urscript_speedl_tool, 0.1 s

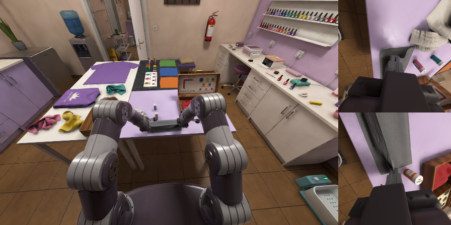R 92 683 550, -9 91 40, -6 -41 91, 2. L -153 682 520, 14 90 41, -7 -40 91, 2. Base. Camera 1520, 0 71 71, 100 0 0

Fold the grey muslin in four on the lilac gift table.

speedl(in_tool([0.002, 0.055, -0.050, 0.00, 0.00, 0.00]), a=5) # right
rq_move(255) # right
speedl(in_tool([-0.002, 0.056, -0.055, 0.00, 0.00, 0.00]), a=5) # left
rq_move(251) # left
set_base([0.000, 0.000, 0.00])
